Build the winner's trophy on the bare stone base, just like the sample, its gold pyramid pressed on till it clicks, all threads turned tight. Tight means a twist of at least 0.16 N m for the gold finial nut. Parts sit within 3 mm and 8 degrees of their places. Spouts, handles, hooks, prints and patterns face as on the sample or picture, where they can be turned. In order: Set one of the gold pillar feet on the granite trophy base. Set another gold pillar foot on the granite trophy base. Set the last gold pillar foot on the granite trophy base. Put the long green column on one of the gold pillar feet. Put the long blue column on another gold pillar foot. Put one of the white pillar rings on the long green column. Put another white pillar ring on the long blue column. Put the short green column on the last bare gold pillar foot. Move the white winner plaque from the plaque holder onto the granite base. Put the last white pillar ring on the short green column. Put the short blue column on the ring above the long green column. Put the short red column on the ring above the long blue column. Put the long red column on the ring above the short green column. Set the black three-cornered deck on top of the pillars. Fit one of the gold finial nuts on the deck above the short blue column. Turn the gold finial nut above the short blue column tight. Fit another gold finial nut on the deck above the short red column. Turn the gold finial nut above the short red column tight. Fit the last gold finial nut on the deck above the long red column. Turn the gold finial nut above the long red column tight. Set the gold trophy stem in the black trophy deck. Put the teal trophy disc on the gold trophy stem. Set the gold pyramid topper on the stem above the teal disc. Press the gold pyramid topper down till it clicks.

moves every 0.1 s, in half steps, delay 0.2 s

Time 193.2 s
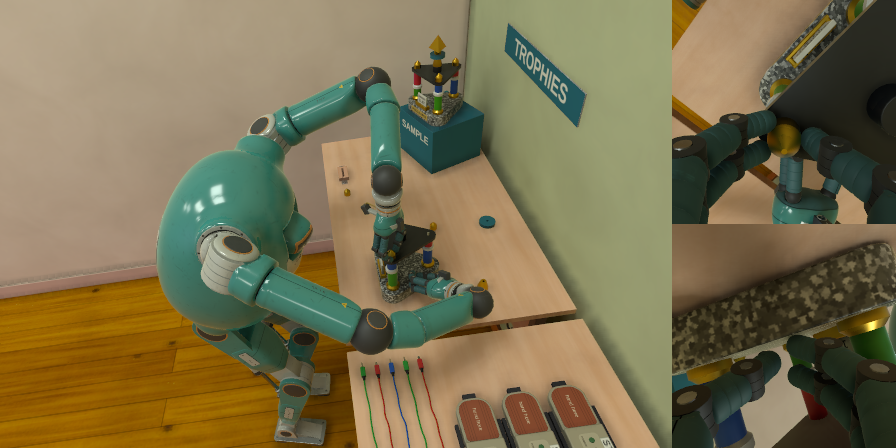C542 R527752470448541575415474455004t500489646i512510647m488510647e495703393 L511721466500600500581500559017t500519646i512487647m488484646e510641538

L502500496500610500500t500491497i500507498m500506498
L502500496500610500500t500489496i500508497m500507498e504514500
Ri500494498 L502500496500608500500t500488495i500509496m500508497
L500500496500608500500t500487495i500510496m500510497
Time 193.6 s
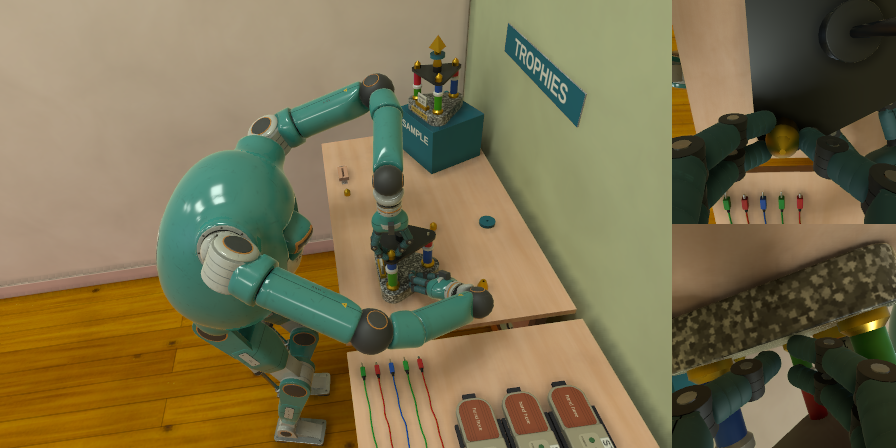C542 R527752470448541575415474455004t500489646i512510647m488510647e495703393 L512721466500600500598500482015t500517645i512486647m488485646e511645539

L499500497500608500500t500486494i500511495m500511496
L499500497499610502500
L499500497499610502500
L497500496500608500500e504512502
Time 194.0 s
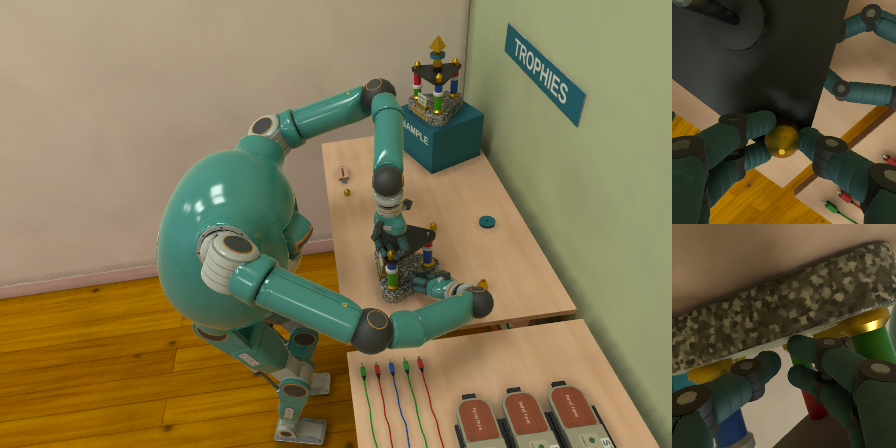C542 R527752470448541575415474455004t500489646i512510647m488510647e495703393 L512721466500600500554500416014t500517645i512487646m488485646e513650539

L497500496500608500500
L497500496499608502500
L498500499499608502500
L498500499500608500500e502508501
